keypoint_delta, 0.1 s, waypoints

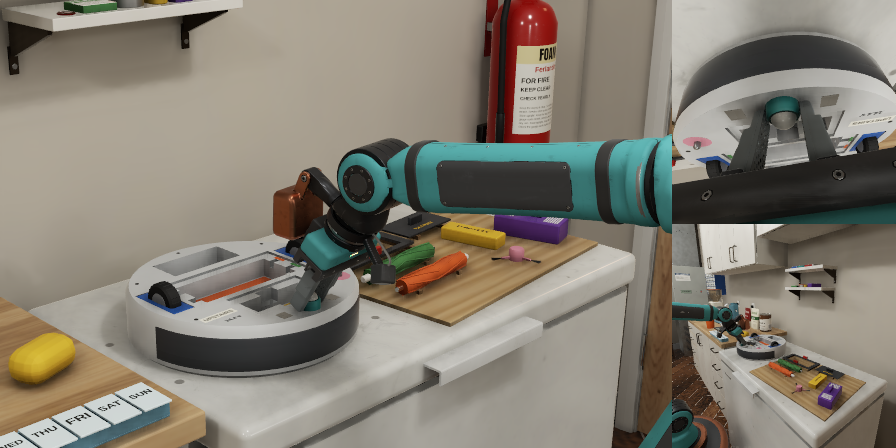R -32 592 1408, -40 86 32, -63 0 -78, 31. Camera 684, 0 33 94, 100 -1 0

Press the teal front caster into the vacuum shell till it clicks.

R501499500506500510490500490
